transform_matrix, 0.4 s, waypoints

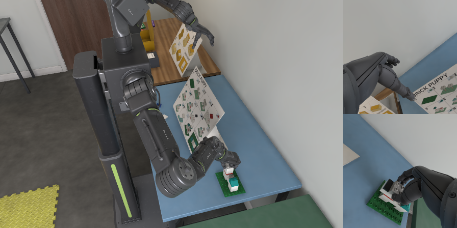R 401 -296 86, 1 0 -100, 100 -3 1, 26, tips 13 19 104, 20 58 105, 6 58 105, -9 36 47, -18 35 43. L 435 188 431, 0 0 -100, -100 0 0, 81, tips 13 10 103, 18 -89 104, 3 -90 105, -11 -90 102, -24 -88 86. Base. Camera 41 -920 1020, 14 74 -66, 97 -23 -6
right matrix: 0.032 0.999 0.013 0.401 0.999 -0.032 0.004 -0.296 0.005 0.013 -1.000 0.086; gripper: 0.026; thumb: 0.013 0.019 0.104; index: 0.020 0.058 0.105; middle: 0.006 0.058 0.105; ring: -0.009 0.036 0.047; little: -0.018 0.035 0.043
left matrix: 0.000 -1.000 -0.002 0.435 -1.000 0.000 0.000 0.188 0.000 0.002 -1.000 0.431; gripper: 0.081; thumb: 0.013 0.010 0.103; index: 0.018 -0.089 0.104; middle: 0.003 -0.090 0.105; ring: -0.011 -0.090 0.102; little: -0.024 -0.088 0.086
base: 0.000 0.000 0.000

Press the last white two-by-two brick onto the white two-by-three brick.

right matrix: 0.032 0.999 0.009 0.401 0.999 -0.032 0.005 -0.297 0.005 0.009 -1.000 0.087; gripper: 0.032; thumb: 0.013 0.016 0.104; index: 0.020 0.061 0.105; middle: 0.006 0.061 0.105; ring: -0.009 0.036 0.046
left matrix: 0.000 -1.000 -0.002 0.436 -1.000 0.000 -0.001 0.188 0.001 0.002 -1.000 0.431
